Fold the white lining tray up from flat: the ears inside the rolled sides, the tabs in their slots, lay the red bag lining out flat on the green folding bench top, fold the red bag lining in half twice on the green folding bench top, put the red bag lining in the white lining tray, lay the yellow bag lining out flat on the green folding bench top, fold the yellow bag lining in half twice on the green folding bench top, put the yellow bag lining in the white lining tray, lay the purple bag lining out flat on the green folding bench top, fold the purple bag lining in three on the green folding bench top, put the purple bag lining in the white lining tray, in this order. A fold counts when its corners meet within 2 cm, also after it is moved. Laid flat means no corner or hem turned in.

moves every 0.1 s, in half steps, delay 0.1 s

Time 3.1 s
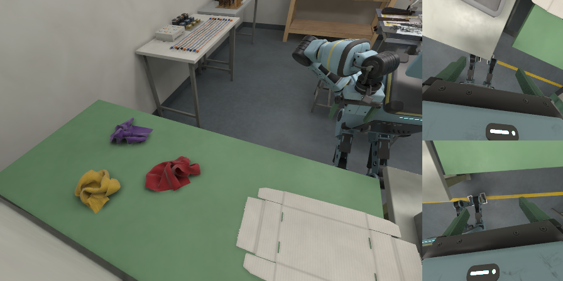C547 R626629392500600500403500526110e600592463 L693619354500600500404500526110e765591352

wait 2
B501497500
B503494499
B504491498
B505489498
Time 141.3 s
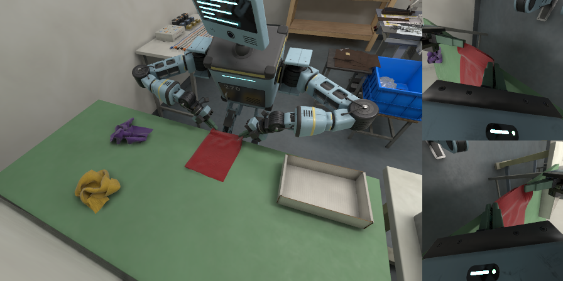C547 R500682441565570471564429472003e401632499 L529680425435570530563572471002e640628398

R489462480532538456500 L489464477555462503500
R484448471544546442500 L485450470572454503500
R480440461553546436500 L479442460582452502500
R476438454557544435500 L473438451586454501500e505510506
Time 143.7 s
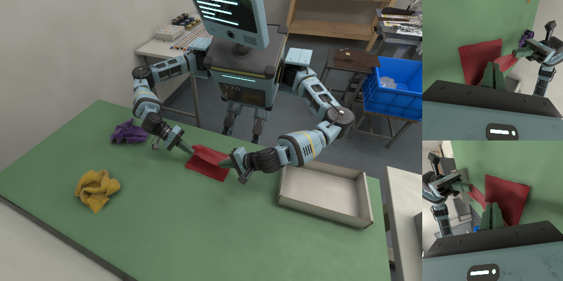C547 R473665387576555465442581500002e408623478 L501664371424554535462419544002e612627387

hold
R496506496503502500500 L499506499502498496500
R492516491507504502500 L495514494504494493500
R488524484514504503500 L490522490506490489500
R485528481517506503500 L488528490508488485500
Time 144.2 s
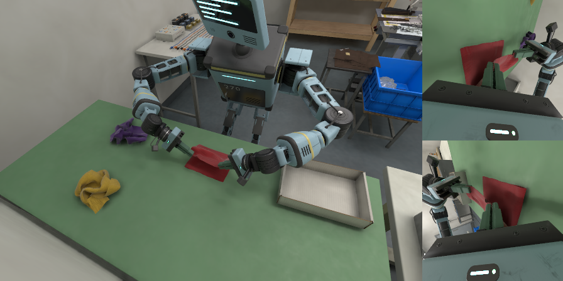C547 R472668385575557467441580506002e410623476 L500667370425557533456419540002e610627386

R486524483514506503500 L489526491506490486500
R490518487510504505500 L492518494505492490500
R496510493506502503500 L497510497
hold
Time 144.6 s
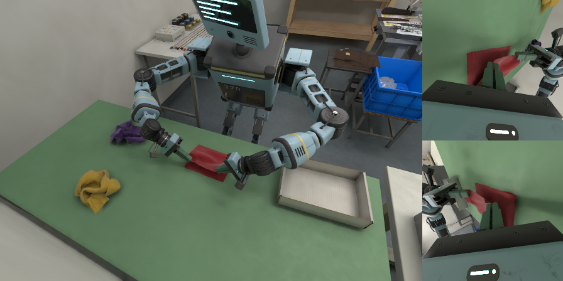C547 R470672382572562469439578514002e412624472 L498671368427561531448422534002e607626386

hold
hold
R496504496504504502500 L499506496503496494500
R495512491510506505500 L496512490505492490500
R493520487514506506500 L495520489503490486500
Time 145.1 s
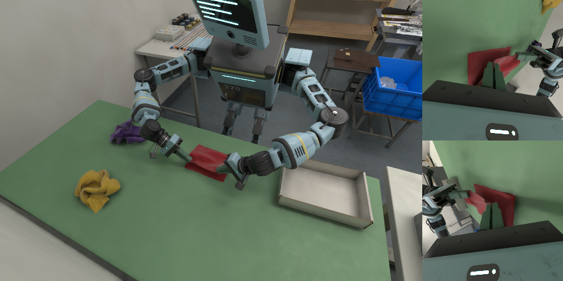C547 R469673381571563469439577517002e413623471 L498672368428563531446422532002e605626386

R493526487514506506500e518490475 L496526487505490485500
R496520490510506505500e512492486 L496518490503494489500
R499508496506504503510 L499508496500496494511
R501500499 L499498499
